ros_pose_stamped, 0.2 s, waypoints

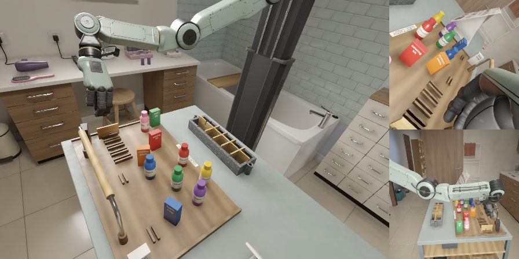R 804 -70 137, 24 -2 -97, 7 100 0, 17, tips 20 38 149, 31 75 150, 9 74 150, -14 48 79. Base. Camera 966 550 527, -57 -55 -61, -75 65 12
pose: {position: {x: 0.8040, y: -0.0696, z: 0.1366}, orientation: {x: 0.036, y: 0.992, z: -0.005, w: 0.122}}
gripper: {position: 0.0169}
thumb: {thumb_x: 0.0196, thumb_y: 0.0384, thumb_z: 0.1489}
index: {index_x: 0.0312, index_y: 0.0745, index_z: 0.1503}
middle: {middle_x: 0.0087, middle_y: 0.0743, middle_z: 0.1503}
ring: {ring_x: -0.0137, ring_y: 0.0485, ring_z: 0.0792}
base: {forward: 0.0000, left: 0.0000, turn_left: 0.000}

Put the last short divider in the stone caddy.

pose: {position: {x: 0.8043, y: -0.0697, z: 0.1181}, orientation: {x: 0.037, y: 0.992, z: -0.006, w: 0.123}}
thumb: {thumb_x: 0.0197, thumb_y: 0.0384, thumb_z: 0.1489}
index: {index_x: 0.0312, index_y: 0.0750, index_z: 0.1503}
middle: {middle_x: 0.0087, middle_y: 0.0736, middle_z: 0.1502}
ring: {ring_x: -0.0137, ring_y: 0.0485, ring_z: 0.0793}
